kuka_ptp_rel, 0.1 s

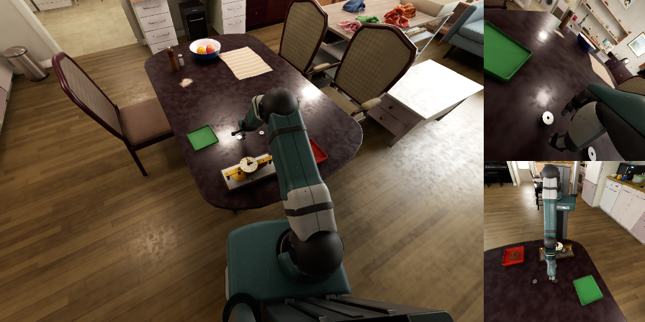R joints -8 62 85 -5 0, 708 110 53, 1 0 -100, 99 14 1, 24, tips 15 20 125, 15 75 126, 6 43 74. Torso joints 675. Base. Camera 10 168 863, 54 -4 -84, -8 -100 0

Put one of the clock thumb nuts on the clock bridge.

PTP_REL {A1 0.04, A2 1.13, A3 -1.32, A4 0.19, A5 -0.03}
